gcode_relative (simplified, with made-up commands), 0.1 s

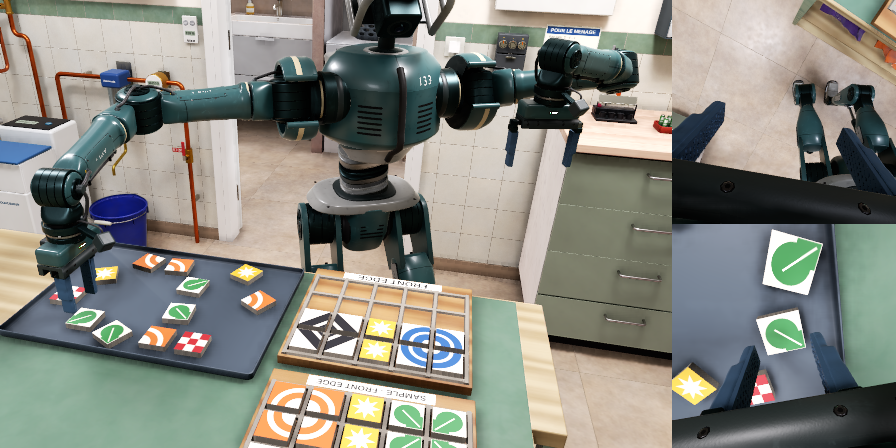R 346 -661 63, 0 -1 -100, 89 -46 0, 51. L 320 241 244, 0 1 -100, -22 -98 0, 110. Base. Camera 1247 -456 640, -85 25 -46, 26 96 3

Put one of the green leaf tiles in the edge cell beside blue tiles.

T1 G91 G1 X-0.6 Y-0.3 Z-5.9 A0.0 B0.0 C0.0 S56.2
